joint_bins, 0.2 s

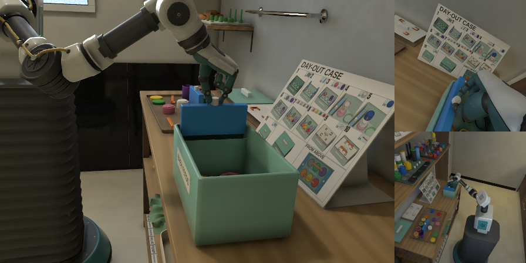R joints 44 56 82 62 -87 2, 536 -541 988, 1 19 -98, 100 -7 0, 5, tips 15 33 124, 16 60 126, 6 45 63, -10 42 56, -22 42 51. Torso joints 274. Base. Camera 289 -1290 1186, 25 91 -34, 97 -25 4

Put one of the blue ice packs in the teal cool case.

121 129 129 130 135 128 0 128 128 128 128 128 128 128 128 128 128 128 128 128 128 128 128 128 128 128
